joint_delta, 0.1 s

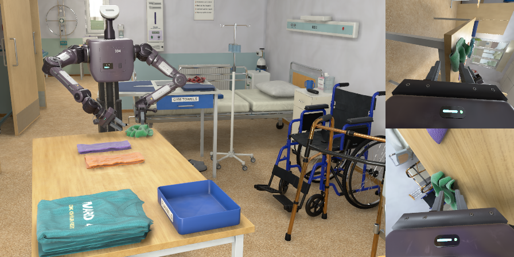R joints 83 35 -115 74 -15 33 -5, 595 -45 898, 11 78 -61, -45 -51 -73, 27. L joints 30 49 -112 117 76 -30 -58, 400 123 861, 92 -19 -35, 34 -7 94, 46. Torso joints 759. Base. Camera 2888 -460 1530, -90 33 -27, 34 94 0

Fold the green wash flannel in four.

R483478503473506500499500 B500500500
